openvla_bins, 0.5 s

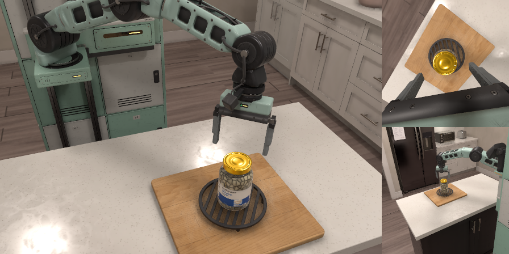R 117 39 810, -6 89 44, -93 -21 29, 110. Camera 720, 0 -81 -59

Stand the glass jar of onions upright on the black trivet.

129 116 123 128 128 128 255
